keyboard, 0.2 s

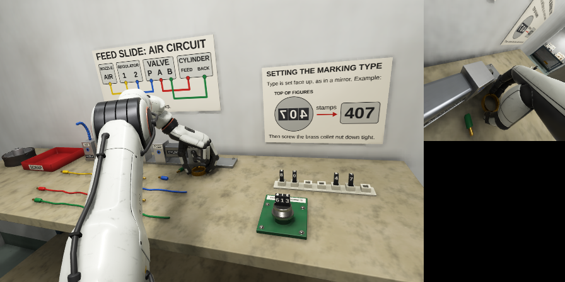R -96 430 916, 0 100 1, 100 0 9, 51, tips 21 26 177, 34 98 178, 9 98 178, -14 57 90, -30 56 81. Base. Camera 1331, -4 33 94, 99 11 0

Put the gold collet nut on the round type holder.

> x15 index 0 -1 0 middle 0 -1 -1 ring 0 0 -2 little 0 1 -1
